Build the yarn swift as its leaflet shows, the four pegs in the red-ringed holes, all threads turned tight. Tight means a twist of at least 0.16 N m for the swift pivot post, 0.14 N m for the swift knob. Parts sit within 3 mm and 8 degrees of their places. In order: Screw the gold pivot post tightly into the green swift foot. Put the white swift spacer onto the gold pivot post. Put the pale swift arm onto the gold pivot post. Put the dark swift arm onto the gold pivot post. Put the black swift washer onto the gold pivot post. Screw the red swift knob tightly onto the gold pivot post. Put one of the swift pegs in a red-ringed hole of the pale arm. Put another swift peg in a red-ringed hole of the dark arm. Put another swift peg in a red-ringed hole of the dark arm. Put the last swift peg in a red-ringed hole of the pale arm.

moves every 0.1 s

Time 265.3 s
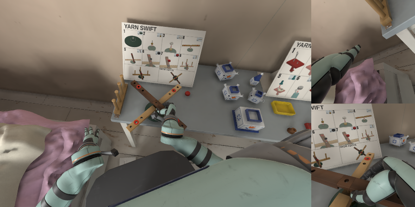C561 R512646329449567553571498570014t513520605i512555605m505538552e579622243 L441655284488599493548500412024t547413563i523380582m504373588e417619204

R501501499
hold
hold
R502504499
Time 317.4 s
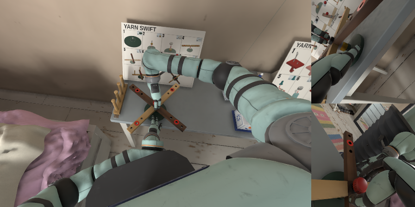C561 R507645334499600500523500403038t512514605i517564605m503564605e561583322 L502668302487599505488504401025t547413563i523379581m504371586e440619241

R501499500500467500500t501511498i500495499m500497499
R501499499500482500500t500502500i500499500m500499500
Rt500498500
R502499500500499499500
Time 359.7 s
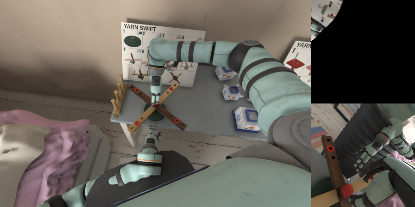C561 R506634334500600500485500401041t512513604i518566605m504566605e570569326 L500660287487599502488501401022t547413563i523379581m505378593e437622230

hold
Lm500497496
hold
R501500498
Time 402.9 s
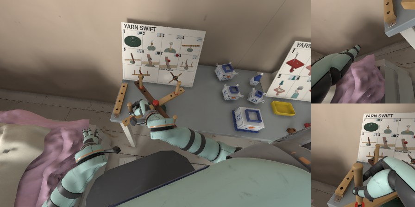C561 R480632316429570512516500599004t513529605i513553606m505537558e577622263 L441655284489599492557500418025t547413563i523379581m504371585e421620204

R501505497505500500500
R501507497504500501500
R502507498503500501500
R502507498
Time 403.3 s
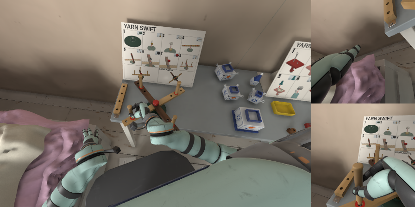C561 R480634315429569516516495598004t513529605i513553606m505537558e578622262 L441655284489599492557500418025t547413563i523379581m504371585e421620204

R501507499
R501504500
hold
hold
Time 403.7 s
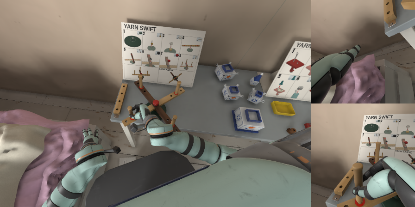C561 R480636315429569516516494598004t513529605i513553606m505537558e579622262 L441655284489599492557500418025t547413563i523379581m504371585e421620204

hold
R502505499
R502509499t500504499i501496499m500500499
R502507499t500501500i500499500m500500499
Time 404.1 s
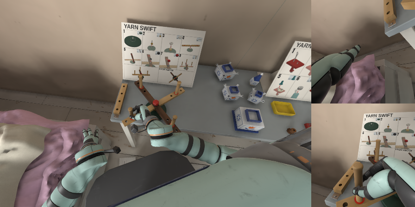C561 R480639315429569516516494598004t513529605i513554606m505537558e579622261 L441655284489599492557500418025t547413563i523379581m504371585e421620204

Rt500499500i500501500m500500501
Rt500499500i500501500m500500501
R501499500t500498500i500502500
Rt500497500i500503500
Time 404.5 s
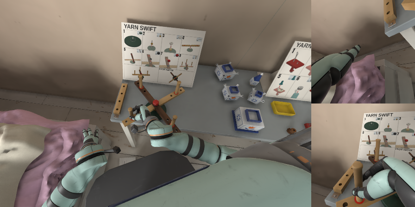C561 R480639315429569516516494598007t512527605i513555606m505537558e579622261 L441655284489599492557500418025t547413563i523379581m504371585e421620204

Rt500493500i500506500
Rt500493499i499504499m500500502
Rt500495499i499501499m500499503
Rt500498499i500499500
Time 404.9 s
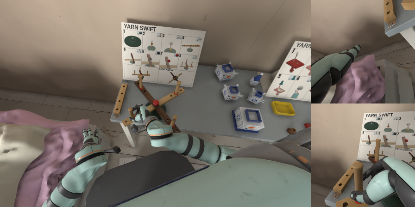C561 R480639315429569516516494598015t512520605i512559605m505536561e579622261 L441655284489599492557500418025t547413563i523379581m504371585e421620204

Rm500500502
hold
hold
R510491497
R520482496t501497500i500503500e510497502
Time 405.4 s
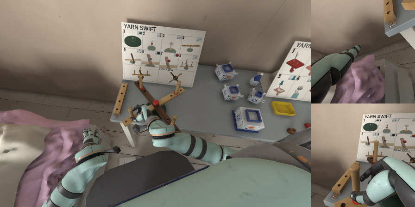C561 R483636315429569516516494598015t512520604i513559606m505536562e580621260 L441655283489599492557499418025t547413563i523379581m504371585e421620204

R525478501496499498500t501491500i500508500e511495509
R525478508491498496500t500491500i500509500e506495516
R518485515488498494500e496497524
R511493520485497492500e486498531
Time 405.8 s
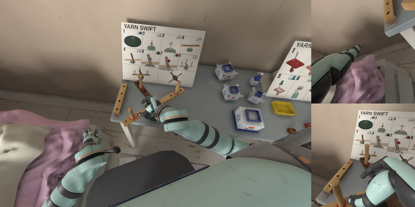C561 R491629318433574506514505599028t513512604i513567606m505537562e585619266 L441655284489599492557500418025t547413563i523379581m504371585e421620204

R510496523484496491500e484496535
R515498524485497492500e489493534
R529499521488498494500
R543499518493498497500
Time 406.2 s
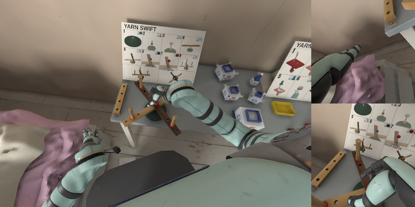C561 R502629328442580485511526596029t513511604i513568606m505537562e586615277 L441655283489599492557499418025t547413563i523379581m504371585e421620204

R551501513499499500500
R554502508504501502500
R554502503508502504500
R554503500511503505500
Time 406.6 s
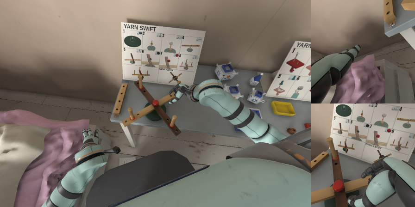C561 R522629332440579490511521597029t512511604i513568606m505537562e605607268 L441655283489599492557500418025t547413563i523379581m504371585e421620204

R555504499513503506500
R555505498513503506500
R552506497513503506500
R547506497512503507500
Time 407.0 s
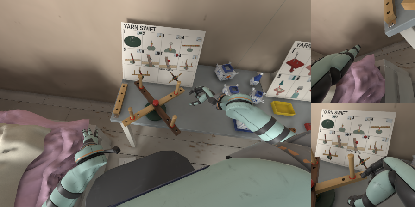C561 R545631332433574507514503599029t512511604i513568606m505537562e619595247 L441655283489599492557500418025t547413563i523379581m504371585e421620204

R537504497509502505500
R526503498507502503500
R514503499504501502500
R506502499
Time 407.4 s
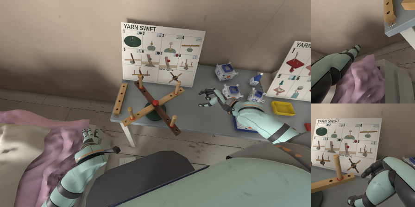C561 R556632332429569516516493598029t512511604i513568606m505537562e623588240 L441655284489599492557500418025t547413563i523379581m504371585e421620204

hold
hold
hold
hold
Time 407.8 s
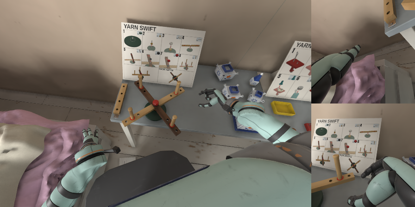C561 R556632331429569516516493598029t512511604i513568606m505537562e623588240 L441655284489599492557500418025t547413563i523379581m504371585e421620204

hold
hold
hold
hold
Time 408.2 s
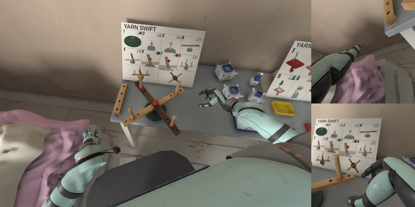C561 R556632331429569516516493598029t512511604i513568606m505537562e623588240 L441655284489599492557500418025t547413563i523379581m504371585e421620204

done
